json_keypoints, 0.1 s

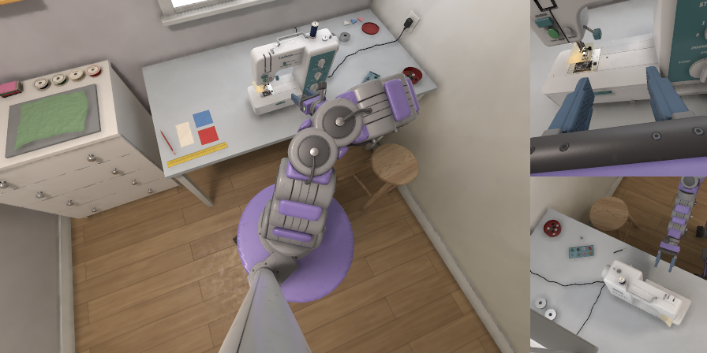R 434 -460 168, 91 -20 -36, -24 -97 -4, 63. Base. Head -40 69. Camera 14 99 907, 28 -23 -93, -64 -77 0
{"arm": {"points": [324.7, -435.6, 211.4, 443.7, -419.9, 170.3, 424.2, -500.5, 166.6]}, "base": [0.0, 0.0, 0.000], "head": [-0.698, 1.200]}

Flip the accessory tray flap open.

{"arm": {"points": [364.4, -410.1, 187.2, 476.2, -399.4, 127.9, 452.1, -478.8, 126.3]}}
